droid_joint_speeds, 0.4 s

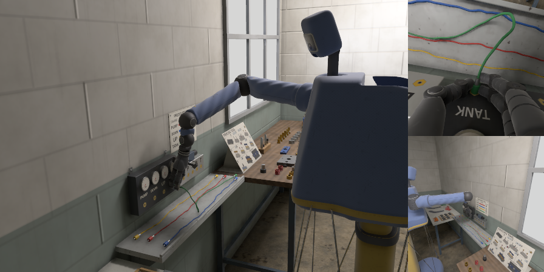R joints 97 31 -112 103 -65 -13 64, 820 -125 136, 28 0 -96, -10 99 -3, 7, tips 0 -15 176, 15 14 177, -15 15 177. Torso joints 821. Base. Camera -99 1441 841, 42 -88 -24, -91 -42 -4

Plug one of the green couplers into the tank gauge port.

[0.02, 0.00, -0.02, 0.05, 0.01, 0.00, 0.04, 1.00, 0.000, 0.000, 0.000, 0.000, 0.000, 0.000, 0.000, 0.000, 0.000, -0.004, 0.000, 0.000, 0.000]
